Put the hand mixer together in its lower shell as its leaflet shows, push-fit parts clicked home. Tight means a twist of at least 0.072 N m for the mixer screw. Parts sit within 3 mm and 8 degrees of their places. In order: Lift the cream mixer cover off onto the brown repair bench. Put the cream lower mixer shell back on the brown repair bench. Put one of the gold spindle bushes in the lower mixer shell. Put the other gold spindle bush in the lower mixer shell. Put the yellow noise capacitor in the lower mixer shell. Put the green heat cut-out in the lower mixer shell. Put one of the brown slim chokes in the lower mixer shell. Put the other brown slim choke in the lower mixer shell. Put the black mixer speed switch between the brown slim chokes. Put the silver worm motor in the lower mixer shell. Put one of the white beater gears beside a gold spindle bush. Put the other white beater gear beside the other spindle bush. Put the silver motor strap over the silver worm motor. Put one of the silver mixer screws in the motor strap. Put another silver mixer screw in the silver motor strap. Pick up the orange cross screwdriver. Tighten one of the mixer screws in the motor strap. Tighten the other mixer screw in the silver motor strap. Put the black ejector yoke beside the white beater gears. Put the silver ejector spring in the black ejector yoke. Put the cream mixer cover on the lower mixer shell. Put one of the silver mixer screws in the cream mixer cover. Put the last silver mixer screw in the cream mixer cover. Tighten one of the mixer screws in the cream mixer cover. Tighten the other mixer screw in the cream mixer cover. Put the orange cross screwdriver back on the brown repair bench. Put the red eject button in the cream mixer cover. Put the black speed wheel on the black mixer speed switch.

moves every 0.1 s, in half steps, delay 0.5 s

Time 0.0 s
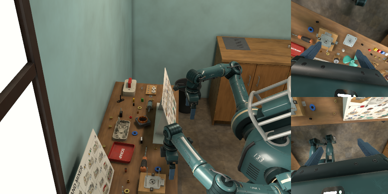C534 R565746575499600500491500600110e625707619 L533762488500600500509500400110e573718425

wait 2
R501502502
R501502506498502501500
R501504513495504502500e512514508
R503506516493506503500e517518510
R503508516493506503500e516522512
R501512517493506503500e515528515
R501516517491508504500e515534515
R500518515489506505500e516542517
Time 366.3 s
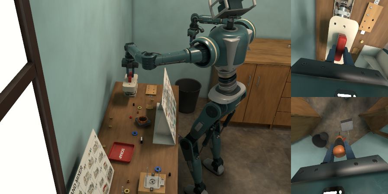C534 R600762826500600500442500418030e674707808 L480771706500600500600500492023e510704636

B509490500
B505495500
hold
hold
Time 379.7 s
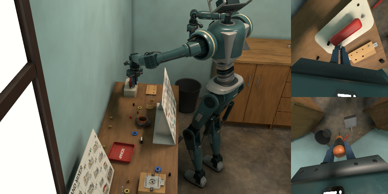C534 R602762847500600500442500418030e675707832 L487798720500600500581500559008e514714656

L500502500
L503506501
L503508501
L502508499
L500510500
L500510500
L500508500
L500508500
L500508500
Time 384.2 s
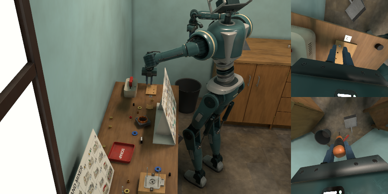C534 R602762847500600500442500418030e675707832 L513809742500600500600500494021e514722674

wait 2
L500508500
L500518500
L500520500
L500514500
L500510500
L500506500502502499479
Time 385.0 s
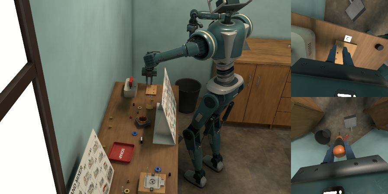C534 R602762847500600500442500418030e675707832 L513809742500600500600500494021e514722674

hold
L500500500500500500500
hold
hold
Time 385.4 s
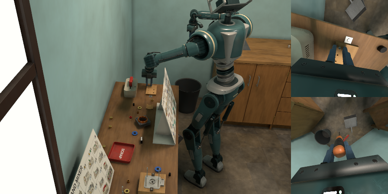C534 R602762847500600500442500418030e675707832 L513813742500600500600500494021e515724675

hold
L500486500
L500470500
L499450498500496500500
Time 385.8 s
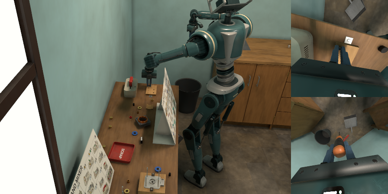C534 R602762847500600500442500418030e675707832 L513814742500600500600500493008e515724675

L496434500499492498500
L483416501499484498500
L467406504498476501500
L440418507498470501500
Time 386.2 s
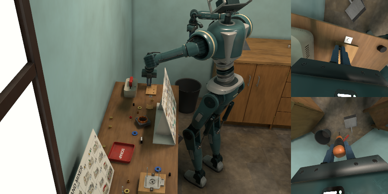C534 R602762847500600500442500418030e675707832 L513811742500600500600500493008e515724675

L413440512499468498500
L395466514499466498500
L391490515500466500500
L395514515501470502500
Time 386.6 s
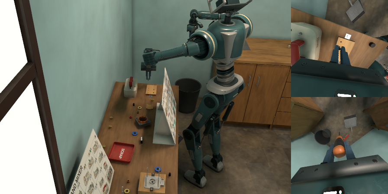C534 R602762847500600500442500418030e675707832 L510795742500600501600500503008e513718671

L407534512501474502500
L440552507499482503500
L471558504499490503500
L490546502
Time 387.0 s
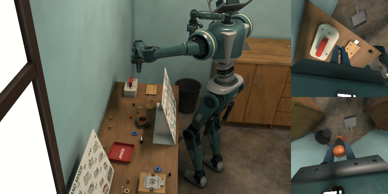C534 R602762847500600500442500418030e675707832 L490784744501600500596499528008e512713674

L498528501501498502500
L500516500
L500508500
hold
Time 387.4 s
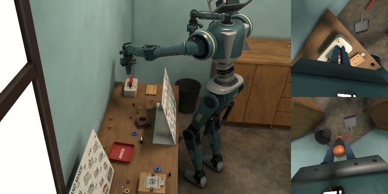C534 R602762847500600500442500418030e675707832 L474792746501600500590499544008e513716686

hold
hold
hold
hold
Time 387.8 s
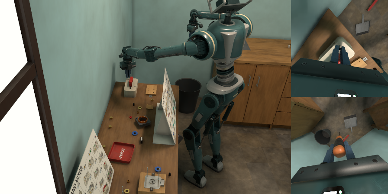C534 R602762847500600500442500418030e675707832 L473798747500600500589500545008e515720689

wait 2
L500504500
L502506499
L502508499
L500508500
L500510500
L500510500
L502508499
L500500500
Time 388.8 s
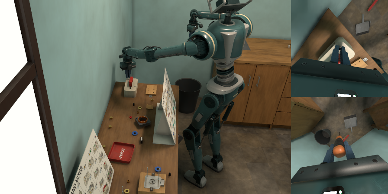C534 R602762847500600500442500418030e675707832 L473798747500600500589500545008e515720689

hold
hold
hold
hold
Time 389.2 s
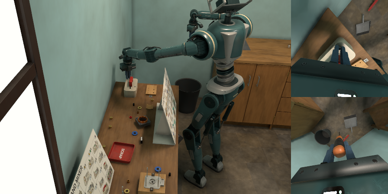C534 R602762847500600500442500418030e675707832 L473800746500600500589500545008e516721690

hold
hold
L503500501
L503502501
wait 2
L501500502
L503500501
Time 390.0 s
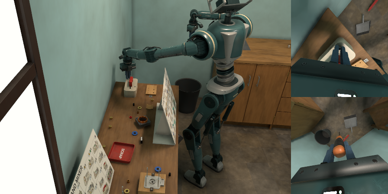C534 R602762847500600500442500418030e675707832 L473800746500600500589500545008e516721690

hold
hold
L501502502
L501504502
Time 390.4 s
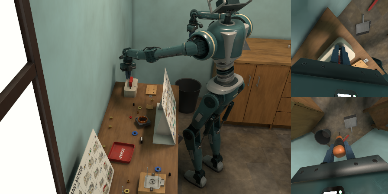C534 R602762847500600500442500418030e675707832 L473801747500600500589500545008e516721690

L500506500
L499508498
L499508498
L497506499
